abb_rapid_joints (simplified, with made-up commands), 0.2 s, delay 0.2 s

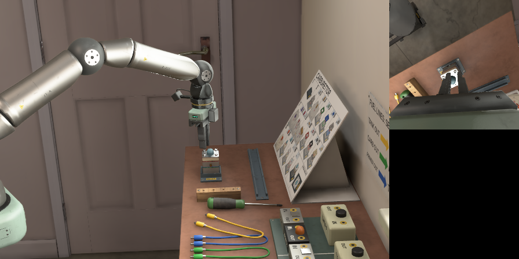R joints -2 59 -8 55 8 66 52, 730 -27 102, 1 0 -100, 85 53 0, 15. Torso joints 579. Base. Camera -308 -1557 845, 51 78 -35, 82 -56 -5
MoveAbsJ [-1.6,58.8,-8.5,55.2,7.8,66.0,51.7], v10, fine, tool0;
g_MoveTo 14.6;
Set_torso [579.3];
Set_base [0.0,0.0,0.0];

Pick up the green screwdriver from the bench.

MoveAbsJ [-2.7,48.3,-12.7,77.4,1.7,44.5,46.0], v500, fine, tool0;
g_MoveTo 45.6;
